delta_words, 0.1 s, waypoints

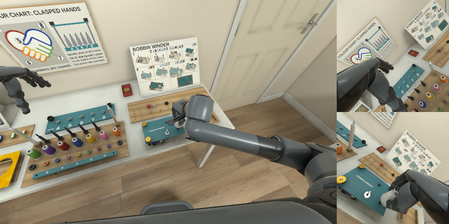R 46 507 354, 0 100 0, -31 0 95, 25, tips 17 27 123, 25 67 125, 6 69 125, -14 43 56. L -435 320 318, -1 100 0, 9 0 -100, 96, tips 17 13 122, 29 -106 123, 6 -107 125, -18 -107 121. Base. Head -5 52. Camera 644, 0 79 62, 100 0 0

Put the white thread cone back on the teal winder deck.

R down 34 tipaway 0 close 15t501512497i499493498m500494498r500498501 L right 0 tipaway 0 B500500501 E495497
